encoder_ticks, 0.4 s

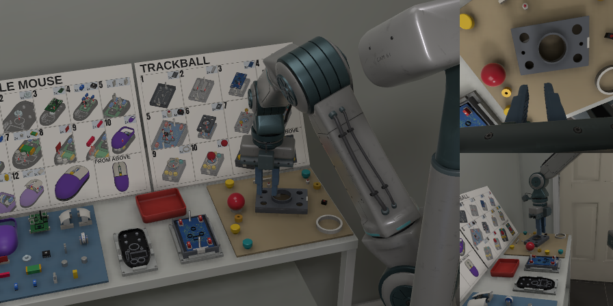R joints -27 30 -41 108 26 51 16, 531 -44 899, 0 1 -100, -68 -73 0, 21. Torso joints 452. Camera -543 784 1857, 70 -47 -54, -57 -82 -2
1745,2391,1577,3282,2341,2630,2225,21,452

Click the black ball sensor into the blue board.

1841,2389,1541,3307,2352,2623,2219,21,452
